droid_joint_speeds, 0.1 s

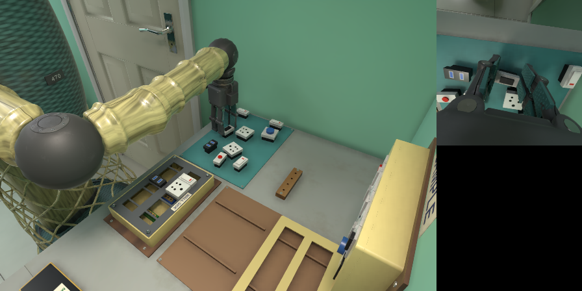R joints 85 12 88 98 -95 -88 -70, 658 177 819, 0 -1 -100, 42 91 0, 43. Torso joints 568. Camera 924 -485 1321, -31 70 -64, 93 37 -4

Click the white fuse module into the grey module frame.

[0.06, 0.00, 0.12, 0.02, 0.08, -0.13, 0.00, 0.71, -0.012]
